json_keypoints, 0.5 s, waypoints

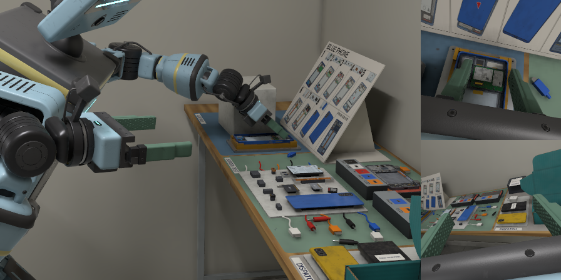R 373 -396 297, 85 53 -7, 52 -85 -8, 110. L 613 545 45, 74 15 -66, 20 -98 0, 51. Base. Camera 471 -1390 585, -3 96 -28, 100 3 1
{"right": {"points": [271.6, -458.6, 305.5, 339.6, -340.3, 302.5, 407.1, -450.9, 291.6]}, "left": {"points": [524.7, 527.2, 124.7, 620.0, 510.6, 45.5, 605.8, 580.0, 45.4]}, "base": [0.0, 0.0, 0.000]}

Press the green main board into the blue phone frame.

{"left": {"points": [524.7, 527.2, 128.2, 620.1, 510.6, 49.0, 605.8, 580.0, 48.9]}, "base": [0.1, 0.2, 0.000]}
